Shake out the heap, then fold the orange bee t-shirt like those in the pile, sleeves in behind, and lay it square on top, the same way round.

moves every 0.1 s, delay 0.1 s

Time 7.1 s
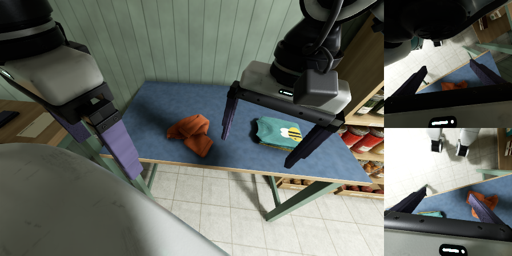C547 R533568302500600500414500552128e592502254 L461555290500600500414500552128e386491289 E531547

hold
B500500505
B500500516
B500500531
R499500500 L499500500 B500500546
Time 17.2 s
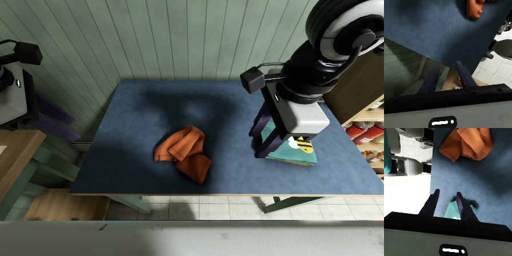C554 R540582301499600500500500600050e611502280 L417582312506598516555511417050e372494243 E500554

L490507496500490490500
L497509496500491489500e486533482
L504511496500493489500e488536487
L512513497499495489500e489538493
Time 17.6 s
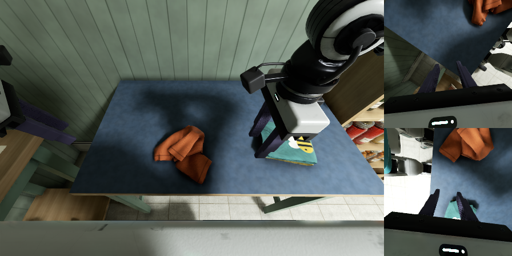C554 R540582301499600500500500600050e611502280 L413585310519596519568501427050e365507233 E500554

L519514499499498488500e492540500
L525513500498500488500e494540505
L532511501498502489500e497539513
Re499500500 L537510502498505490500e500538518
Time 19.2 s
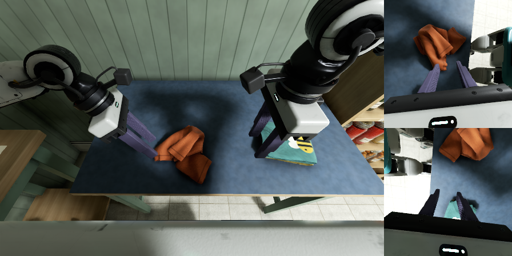C554 R540582301500600500500500600050e611502280 L471596305541591492523481405050e376542275 E500554

L507503496503510510500e519480524
L503504498504509510500e518477521
L500504500504508510500e517477517
L497503501504507510500e516478514
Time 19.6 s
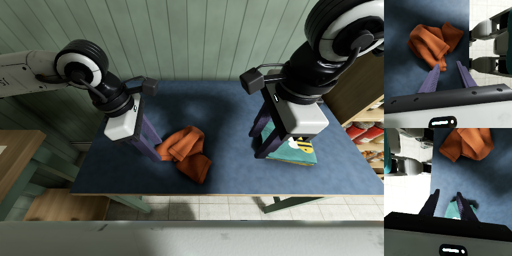C554 R540582301500600500500500600050e611502280 L474597304525597492511489401050e384533286 E500554

L495502502504506510500e516479512
L494502502504505510500e514482510
L494501503503504508500e514484508
L494501503503503507500e512485506
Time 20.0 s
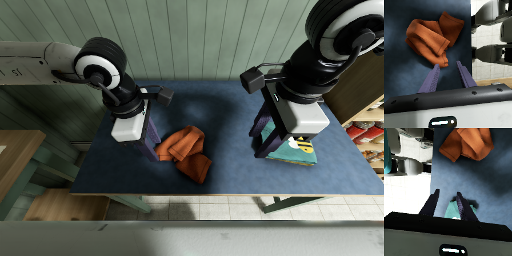C554 R540582301500600500500500600050e611502280 L471598305510599496504496400050e391524292 E500554

L494500503503503506500e510486504
L495500502502502505500e508489503
L497500502501501503500e505493502
L498500501
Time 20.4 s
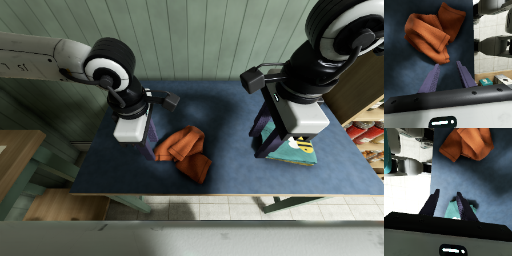C554 R540582301500600500500500600050e611502280 L469599306501600500500500400050e395518294 E500554

hold
L500500500500500501500
hold
hold
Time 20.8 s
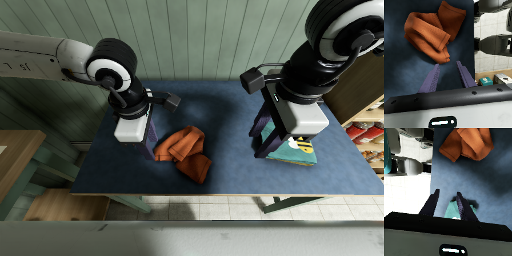C554 R540582301500600500500500600050e611502280 L469599306500600500500500400050e396518294 E500554

L500503500
L500506500
L500510500
L500514500
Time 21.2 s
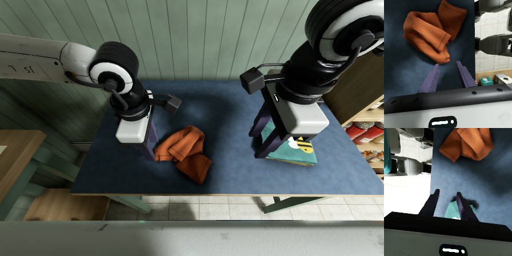C554 R540582301500600500500500600050e611502280 L469600306500600500500500400050e396518294 E500554

L500517500
L501519500
L501520500
L501519500501501499500
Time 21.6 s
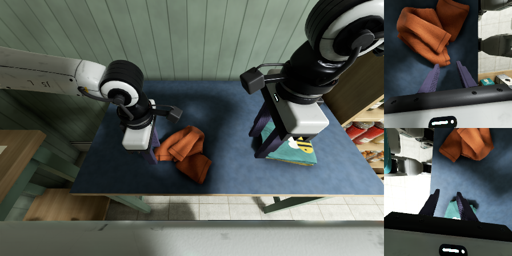C554 R540582301500600500500500600050e611502280 L469608306499600499500499400050e397522296 E500554

L500517500
L500515500
L500511500
L500507500
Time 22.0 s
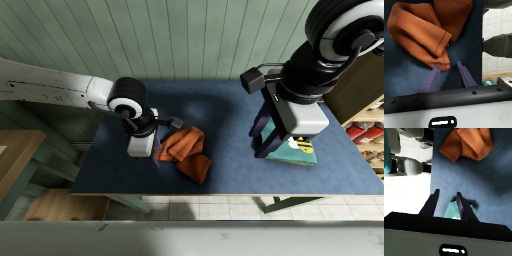C554 R540582301500600500500500600050e611502280 L469616306500600500499500400050e397526296 E500554

L500504501
hold
L500500500
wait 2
L500501500
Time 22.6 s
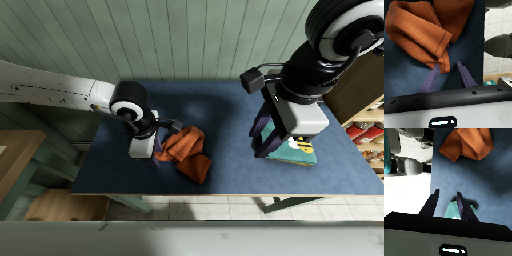C554 R540582301500600500500500600050e611502280 L469617306500600501499501400050e398528297 E500554

L500502500
L500502500
L500502500
hold
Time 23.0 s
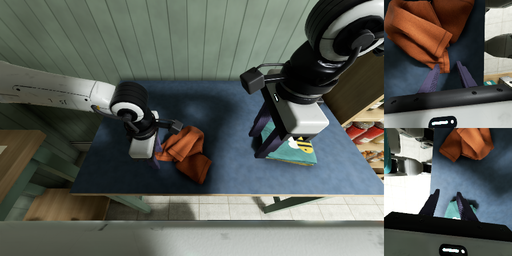C554 R540582301500600500500500600050e611502280 L469618306500600501499501400050e398528297 E500554

L500502500
hold
hold
L500502500
L500502500499500500494
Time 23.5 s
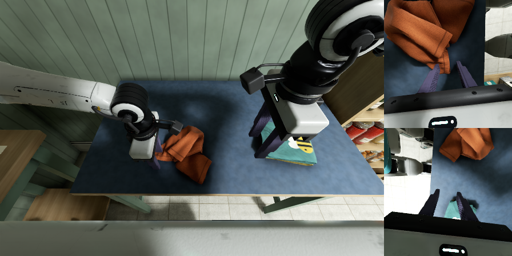C554 R540582301499600500500500600050e611502280 L469618306500600501499501400050e398528297 E500554

hold
hold
hold
hold
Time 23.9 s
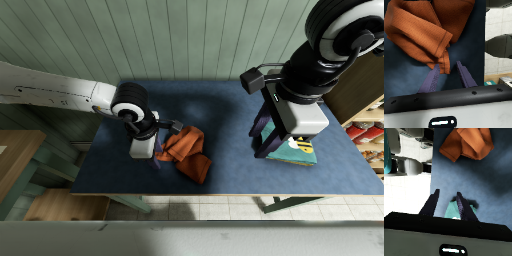C554 R540582301500600500500500600050e611502280 L469618307501600501499501400044e398528297 E500554

L499502499
L499502499500500500493
hold
L500502499499500500494
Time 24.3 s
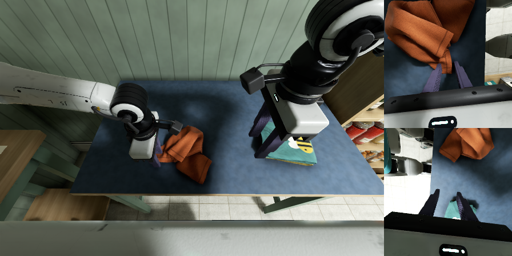C554 R540582301499600500500500600050e611502280 L469618307501600501499501400037e398528297 E500554

hold
L500502499499500501490
L499503499499500501490
L499502498499500500503
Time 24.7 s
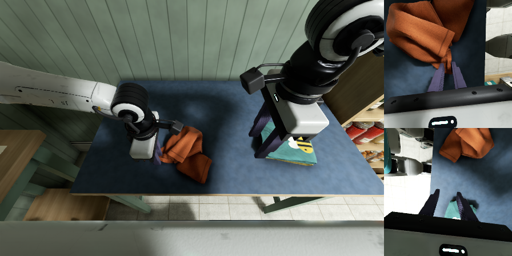C554 R540582301499600500500500600050e611502280 L469618307500600501499501400022e398528297 E500554

hold
L500503499499500500496
hold
hold
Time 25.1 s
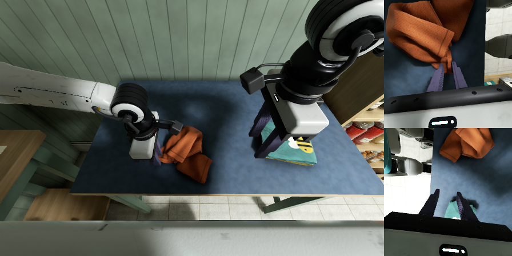C554 R540582301499600500500500600050e611502280 L469618306501600501499501400023e398528297 E500554

hold
L499502499499500500493
hold
L499503499499500501496
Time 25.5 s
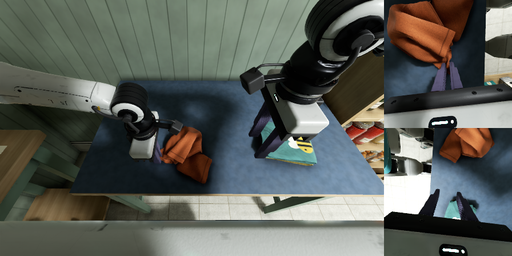C554 R540582301499600500500500600050e611502280 L469618307501600501499501400011e398528297 E500554

hold
hold
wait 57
L498501498
L497497498
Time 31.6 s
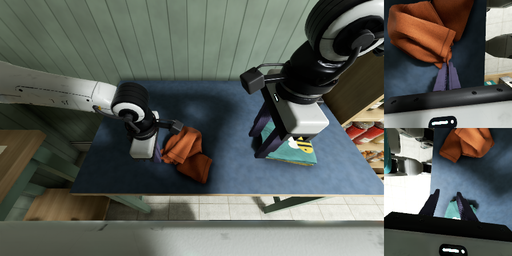C554 R540582301499600500500500600050e611502280 L469618307500600500499500400005e398528297 E500554

L495491499500500500500
L493486500
L491483500
L490482500
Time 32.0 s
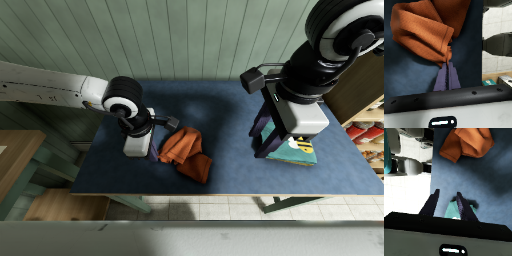C554 R540582301499600500500500600050e611502280 L467614306500600500500500400005e395526295 E500554

L490484499
L489487499
L488490500
L486492500
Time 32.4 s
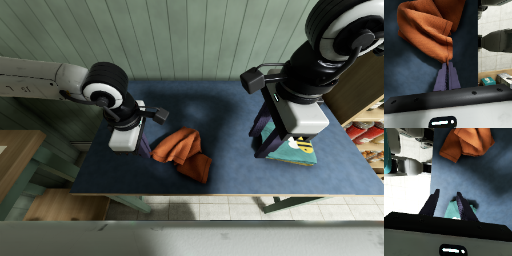C554 R540582301499600500500500600050e611502280 L462607306500600501499501400005e390523291 E500554

L484493500
L482493500
L480493499
L478494499
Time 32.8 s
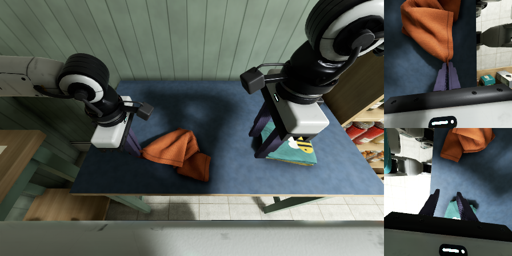C554 R540582301499600500500500600050e611502280 L454604306500600500499500400005e384522285 E500554

L477494500
L477494500
L478495500
L478495500499500501500e487498482
